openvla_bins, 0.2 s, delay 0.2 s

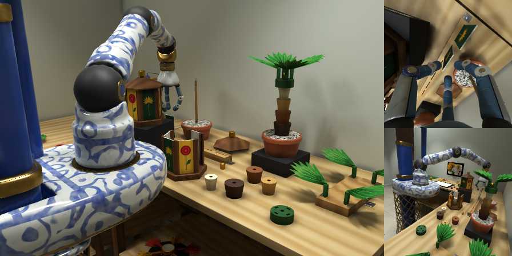R -91 -83 1455, 3 96 29, 73 -22 64, 30, tips 0 -23 146, 20 11 147, -20 11 146. Base. Camera 1247, -2 -96 -29

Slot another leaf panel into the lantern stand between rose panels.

129 140 132 128 128 128 38 128 128 128 128 128 128 128 128 128 128 128 128
